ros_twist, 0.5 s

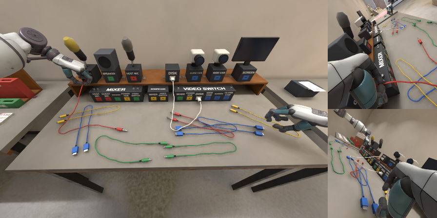R 566 -503 65, 30 40 -87, 52 69 50, 9, tips 24 37 133, 26 80 136, 9 54 93. L 802 465 126, 1 0 -100, -17 98 0, 0, tips 25 -47 133, 27 -68 135, 9 -56 79. Base. Head 0 45. Camera 247 0 479, 71 0 -71, 0 -100 0

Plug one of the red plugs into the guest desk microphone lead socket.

right_twist: {linear: {x: 0.000, y: 0.000, z: 0.000}, angular: {x: 0.00, y: 0.00, z: 0.00}}
right_gripper: {position: 0.009}
right_thumb: {thumb_x: 0.000, thumb_y: 0.000, thumb_z: 0.000}
right_index: {index_x: 0.000, index_y: 0.000, index_z: 0.000}
right_middle: {middle_x: 0.000, middle_y: 0.000, middle_z: 0.000}
left_twist: {linear: {x: 0.037, y: 0.003, z: 0.002}, angular: {x: 0.04, y: -0.14, z: 0.05}}
left_gripper: {position: 0.000}
left_thumb: {thumb_x: 0.000, thumb_y: -0.009, thumb_z: -0.004}
left_index: {index_x: 0.002, index_y: 0.009, index_z: -0.004}
left_middle: {middle_x: 0.000, middle_y: 0.000, middle_z: -0.002}
cmd_vel: {linear: {x: 0.000, y: 0.000}, angular: {z: 0.000}}
head: {pan: 0.00, tilt: 0.00}
